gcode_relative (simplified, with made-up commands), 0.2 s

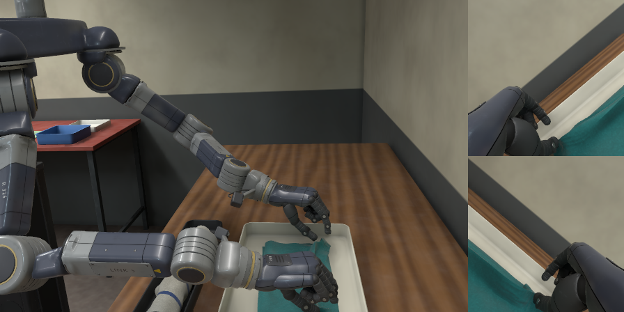R 651 -276 900, 52 12 -85, 83 19 53, 11, tips 15 29 124, 15 65 126, 7 44 75, -10 41 66, -22 39 59. L 654 -16 901, 52 -10 -85, -83 17 -53, 10, tips 15 -29 124, 15 -64 125, 6 -43 74, -10 -41 65, -21 -39 60. Base. Camera 627 -917 1351, -17 94 -28, 99 16 -6

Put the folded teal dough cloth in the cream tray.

T1 G91 G1 X5.9 Y0.5 Z27.7 A-1.0 B6.2 C0.0 S11.3
T2 G91 G1 X2.8 Y-0.3 Z27.8 A0.8 B6.0 C0.1 S11.2
T2 M100 (ring) 0.0 0.9 0.0
